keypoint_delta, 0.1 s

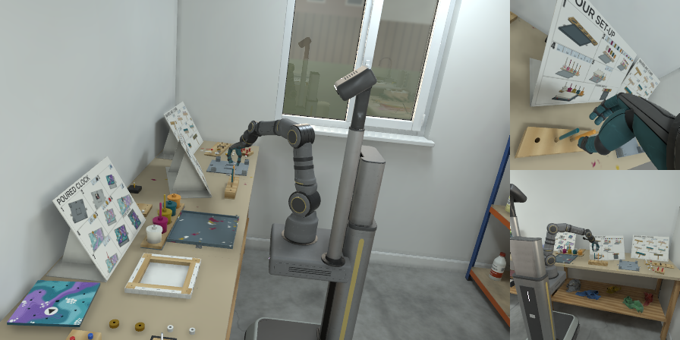R -42 643 1860, 0 100 0, -77 0 63, 33, tips 13 16 105, 18 62 106, 3 62 105. Base. Camera 1625, 3 34 94, 100 -9 0

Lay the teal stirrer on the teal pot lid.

R501505502504500497497500503t500500500i500500500 B500500500
